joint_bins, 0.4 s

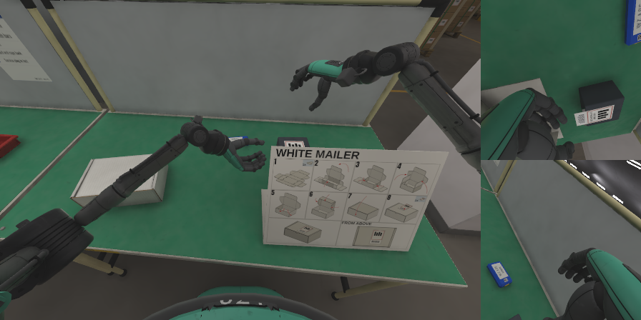R joints 52 48 -35 98 68 -56 -4, 599 -184 298, 28 19 -94, 77 54 34, 68, tips 15 5 124, 21 88 125, 4 89 125, -12 89 122, -28 91 109. L joints 40 27 -48 97 68 -59 160, 508 -59 169, 38 -92 -8, 17 -2 99, 27, tips 15 -26 124, 21 -68 125, 4 -68 125, -12 -68 122, -28 -70 109. Torso joints 323. Base. Head 0 46. Camera 103 2 577, 66 0 -75, 0 -100 0

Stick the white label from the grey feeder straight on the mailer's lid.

129 127 127 128 127 128 128 182 128 128 128 128 128 128 128 128 128 128 128 128 128 128 128 126 112 121 106 122 137 122 73 128 128 128 128 128 128 128 128 128 128 128 128 128 128 128 128 128 128 128 128 128
